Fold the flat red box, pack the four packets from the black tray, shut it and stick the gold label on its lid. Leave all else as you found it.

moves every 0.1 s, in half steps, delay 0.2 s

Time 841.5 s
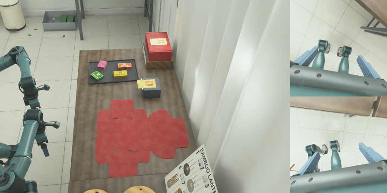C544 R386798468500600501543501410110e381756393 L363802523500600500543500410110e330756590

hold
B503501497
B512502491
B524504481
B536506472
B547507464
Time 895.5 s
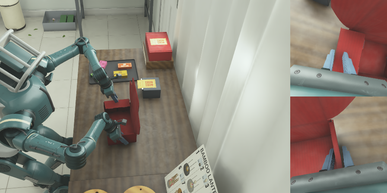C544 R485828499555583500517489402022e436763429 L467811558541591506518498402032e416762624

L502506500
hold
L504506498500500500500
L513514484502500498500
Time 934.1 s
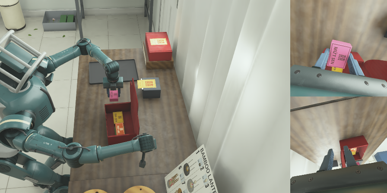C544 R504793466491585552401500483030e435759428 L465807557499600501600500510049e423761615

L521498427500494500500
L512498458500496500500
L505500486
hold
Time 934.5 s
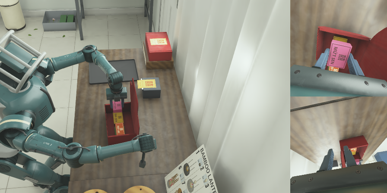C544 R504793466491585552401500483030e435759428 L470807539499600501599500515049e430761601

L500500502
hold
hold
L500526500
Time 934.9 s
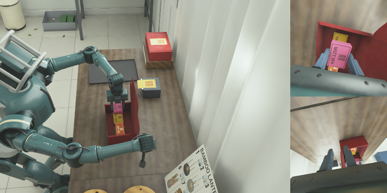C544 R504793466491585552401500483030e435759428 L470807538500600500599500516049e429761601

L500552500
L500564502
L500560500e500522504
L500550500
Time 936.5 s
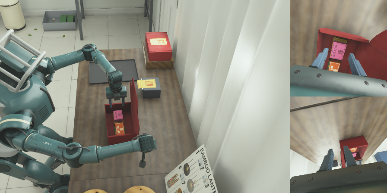C544 R504793466491585553401500483030e435758428 L468803548501600500599499516058e425759610

R500500504 L468488617500500502497
R497500514 L470488615500500502500
R495500530 L480488607496500500497
R494500540500502500500 L521482575476500497500
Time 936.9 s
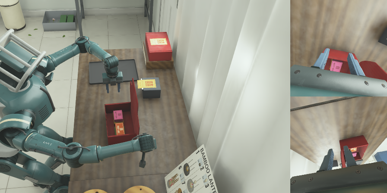C544 R504793467491585553401500483030e435758428 L461800573500600500599500516052e411760629

R494500542 L567478535454500494497
R495502538 L594476502444500490500
R495500536 L599478482444500490497e525514481
R495500530 L585482475454500492500
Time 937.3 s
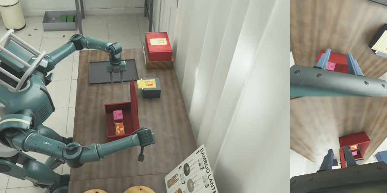C544 R502793476491585553401500484030e435758428 L472796583504596472599500516046e406763634

R497500522 L563486478466500493497
R498500512 L535494487482500495500
L512496494494498498497
hold
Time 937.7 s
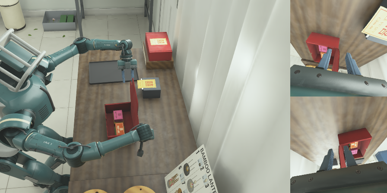C544 R501793481491585553401499484030e435758428 L485793579508585448599500515040e411765629

R500500500 L500500500500500500497
hold
L500500500500500500497
R500500504500500500496 L500500496500500500492
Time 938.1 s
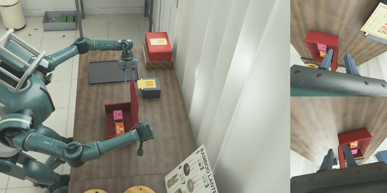C544 R501793481491585553401500484030e435758428 L485793579509585448599500516034e411765629

R501500522498500502500 L503500480500500502500
R502498540 L505500462500500506500
R500498548498498502500 L508500454
R498498544500498502474 L508500458500500502474
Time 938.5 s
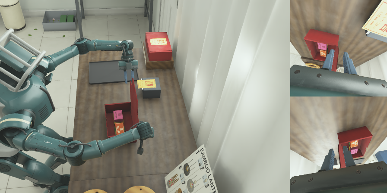C544 R502792485490585552401498484026e436758432 L486793575507585448599502516026e413765627

R497500528 L505500474
L502500492
R500500500
R500500500500504500500 L498500498498498500500
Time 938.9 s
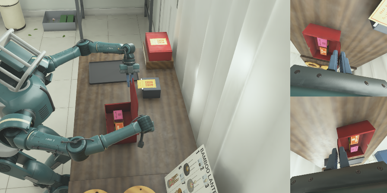C544 R501792491489585552401497483003e438758435 L487793569506585448599503516003e416765625

R494498500500514500500 L492500498498486500500
R488498500498528498500e478490449 L486498495500472500500
R480498501498544498500e465484431 L480498493500458500500
R474498503498556500500 L476498489500446500500
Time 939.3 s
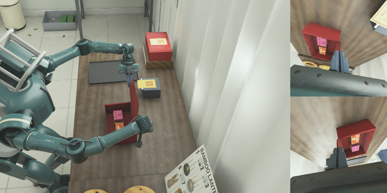C544 R500792491495585552400498494002e435757429 L486793569512585449596503526002e413765627

R470498507498564498500 L475498483502436500500e463486533
R468498511498570498500 L473500481502432500500e471478523
R467498515498570498500 L475500477502430500500
R471498519498568498500 L479502475502430500500
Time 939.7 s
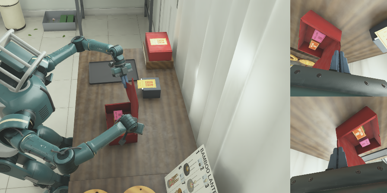C544 R493792492523585547411499545002e427752415 L480792565536585462571501570002e405763635

R475498523500570496500 L481500471502430498500
R477498525500568496500 L485500469502432498500
R483498527500568498500 L491502470502432500500
R487498530500564500500e516454555 L495502470500436502500
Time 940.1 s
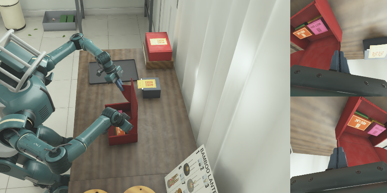C544 R488793496543585532440500580002e423744415 L476792560551585483532500595002e408759632

R491496528500556498500 L497502474500444500500
R491496524500548494500 L497502478500452496500e538478449
R489500518502534488500 L495506482502464490500
R488504510503522482500 L490510488503478484500
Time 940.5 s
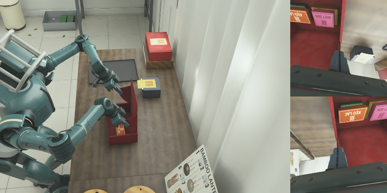C544 R485793501553584512479500598002e427736426 L475793555554584505490501599002e417755621

R484510503503512474500 L484514491505488476500
R480516501503504466500 L480520495507496468500
R478520499506500460500 L478526497509500462500
R478522499506498458500 L478528497510500460500
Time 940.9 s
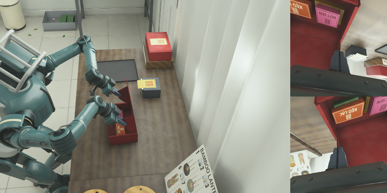C544 R482796502568573508490499599002e427735427 L472796553567573513479502598002e419755619

R480522497503496462500e512522502 L480528497509502464500
R484520497503496466500 L484526499509504468500
R488516500501496472500 L488522500509504474500
R492514500501496480500 L492518500507504480500e508502488
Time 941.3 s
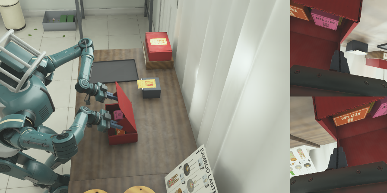C544 R477801501586551511488498599002e429741426 L468801552585551515481502598002e420760618

R498506502500496488500 L496510500e504494494
R500500502 Le502494496
hold
hold
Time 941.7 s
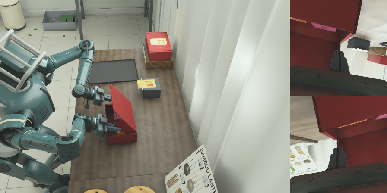C544 R476803500590542513486498599002e431744427 L466803552589542515482502598002e421761617

R502496502498498498516
hold
hold
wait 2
R502498502 L502502500502500500500
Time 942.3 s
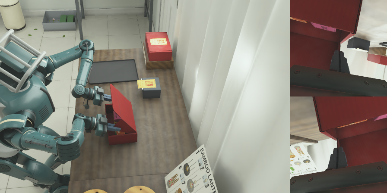C544 R476803500590542514486499599006e431744427 L466803552589543515483502598002e421760617

hold
hold
R496500498498500502522
R474502487494496508500
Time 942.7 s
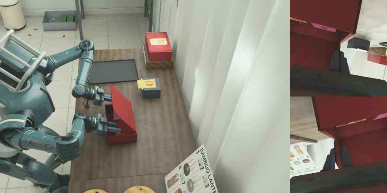C544 R476803501590542514485499599018e431744427 L466803552589543515483501598002e421760617

R455500472485490515500e471470467
R466482455471480529500e438438446
R488460444458474542500
R498448442458470546500
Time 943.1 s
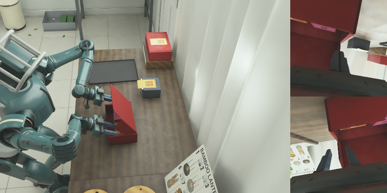C544 R470802495583554515477509597040e424737420 L466803552589543515483501598002e421760617

R500446448460470545518
R507444466462464541500
R514442491465456539500
R518440511469448535500
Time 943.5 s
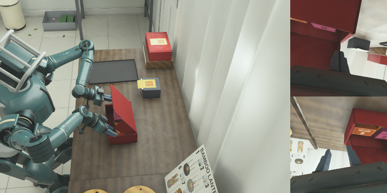C544 R470789485559580511451524584053e409724412 L466803552589543515483501598002e421760617

R521438521471442533500
R525438523473440533500
R527438525473440533500
R525438531473440531500
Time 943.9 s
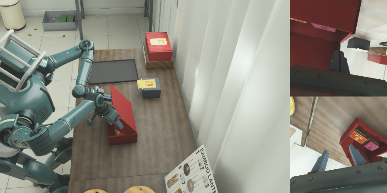C544 R475775488533594511417523551058e414722421 L466803552589543515483501598002e421760617

R525438539475440531500
R517458567481450525500
R506484598489462516500
R498502614494470510500
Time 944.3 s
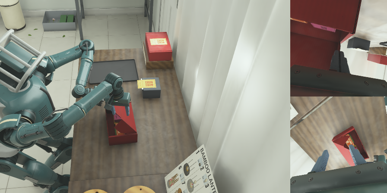C544 R479763498508600502401508508058e425722442 L466803552589543515483501598002e422760617

R496506614498474508500
R496506596498478506500
R497504574498484504500
R500502544500490502500
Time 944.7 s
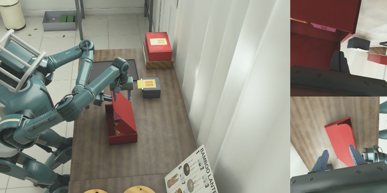C544 R478764522501600500401501488058e429726466 L466803552589543515483501598002e422760617

hold
hold
R500500498
R500500500
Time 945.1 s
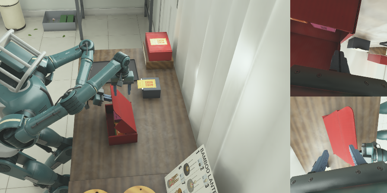C544 R478764527500600500401500483058e429728473 L466803552589543515483501598002e421760617

R498508500
R494530500
R488548498502502500500e505498468
R482546495e503496466
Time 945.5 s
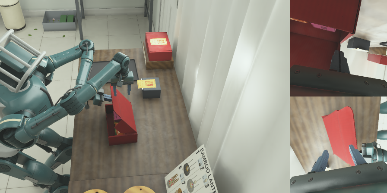C544 R477767527500600500401500483058e430728471 L466803552589543515483501598002e421760617

R476536497
R474536497
R478542497
R484546499
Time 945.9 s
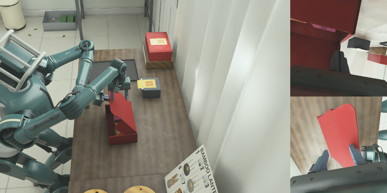C544 R473775526500600501401500484058e430727464 L466803552590542515483501598002e422761617

R490546500
R498544502
R502540502
R508540502
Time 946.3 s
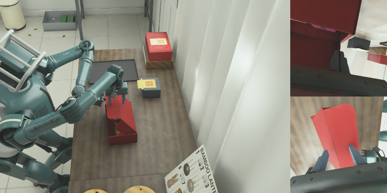C544 R471783526500600500401500484058e432729461 L466803552590542515483501598002e422761617

R512538502500498496497
R512532502501498484500
R510522502503500476488
R510512502503500478500
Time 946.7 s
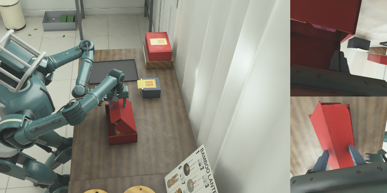C544 R472790527504600501401504484055e433731461 L466803552589542515483501598002e422761617

R510508502502500488490
R512506502500500490490 L500500500
R510506500500500492500
R508506500500500496497
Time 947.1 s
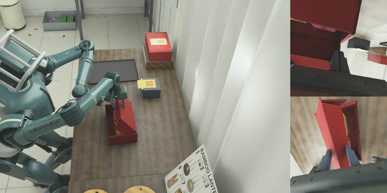C544 R475791527516599503403517484037e432729458 L466803552589542515483501598002e421761617

R506504500
hold
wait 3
R500500500
hold
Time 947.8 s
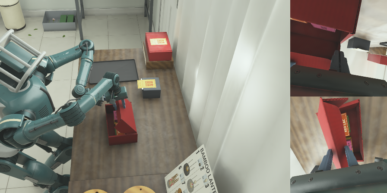C544 R475791527518598503403518484035e432729458 L466803552589543515483501598002e421760617

hold
hold
hold
R502502500
R504502500
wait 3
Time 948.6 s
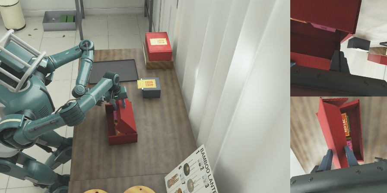C544 R475791527518598503403518484035e432729458 L466803552589543515483501598002e421760617

L500500500500500500514
hold
hold
hold
L488506498e504494492
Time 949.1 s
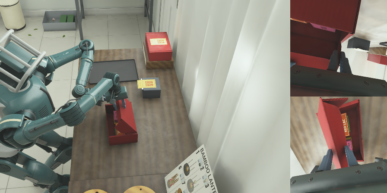C544 R475791527518598503403518484035e432729458 L466803552589543515483501598016e421760617

L464516493e513480474
L460516502506504512510e500464490
L473502523515514533500e467452535
L484492541522524549500e435450570
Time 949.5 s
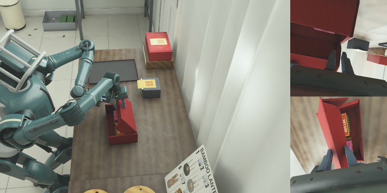C544 R475791527518598503403518484035e432729458 L462805551589543515483500599016e422756614

L486486546524532553500e421454577
R496508498500500494500 L486486546520538547500
R488516498503500482500 L484486547519544539500
R480524497505500472500 L480488549515554531500
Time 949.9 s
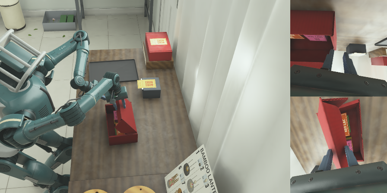C544 R475791527518598503403519484035e431729458 L458803560572569509505482598026e407747630

R478530497505500466500 L478488547509560520500
R478532497505500464500 L478490545504564512500
R478534497505498462500 L478492545504566508500
R478536497507498464500 L484492547506566506500
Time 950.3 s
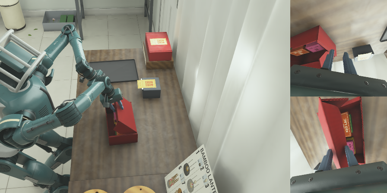C544 R472795526539592506409540485035e427723454 L454800570557581490546478586026e385752644

R482536499507500464500e483478529 L492494552508564502500
R486534499505500468500e491486538 L516500553518556491500
R488530502505500472500e499498534 L554506554533542475500
R490522500502500490507e503504516 L584510549541526464500
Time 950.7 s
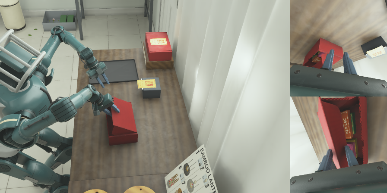C544 R468802525563577510424564488035e424718459 L451799581545584470580476555026e372760649

R490514498497500516500e502502496 L596510546544516458500
R490506498493500534510 L600508544544512454500
R488506498492500542500 L599508540542510454500e534492489
R488504498494500542507 L587506535538508459500e532496489
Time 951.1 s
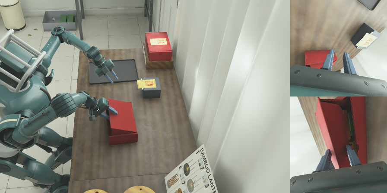C544 R465806525563577510424564487048e424718459 L469800591563576484577443528026e377759648

R486504497494500542500 L569502527531508467500
R488502496492500540507 L545502518521506477500
R486504495492500540500 L520502507
R486508495492500540505 L504500500
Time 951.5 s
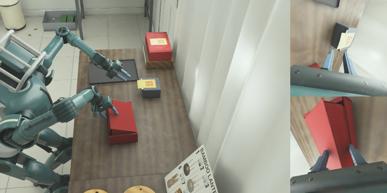C544 R462807525538592506409538485062e428723455 L486802598580559496560420506026e383759646

R484520497492500540500
R486526497495500536500
R490528498495500528500
R494528498497500518500 L500500500
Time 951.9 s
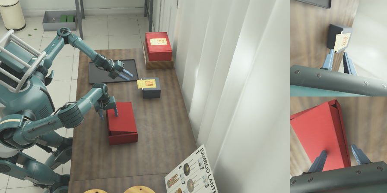C544 R460809524511599502402511484070e433731455 L487802598582557497557418504026e383759646

R496528500
R498522500
hold
R498490498
